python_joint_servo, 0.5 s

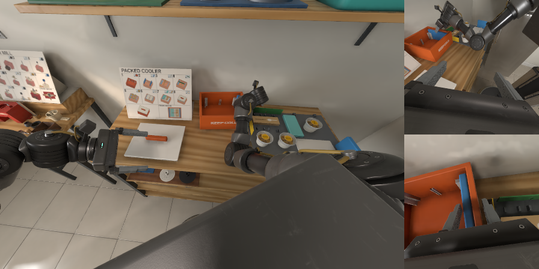R joints 34 1 31 94 51 -78 116, 616 -529 104, 62 -25 -74, -38 -92 0, 47. L joints 51 37 -38 126 -67 13 -117, 400 50 270, -14 -89 -43, -97 21 -13, 110. Torso joints 795. Base. Camera 119 -30 643, 56 -25 -79, -41 -91 0
right.servo_j([0.602, 0.014, 0.533, 1.644, 0.883, -1.364, 2.032])
right.gripper.move(0.047)
left.servo_j([0.895, 0.644, -0.669, 2.197, -1.170, 0.234, -2.041])
left.gripper.move(0.110)
torso.move(0.795)
base.move(0.000, 0.000, 0.000)

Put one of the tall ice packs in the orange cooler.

right.servo_j([0.608, -0.007, 0.598, 1.639, 0.834, -1.342, 2.016])
left.servo_j([0.896, 0.643, -0.669, 2.198, -1.171, 0.233, -2.040])
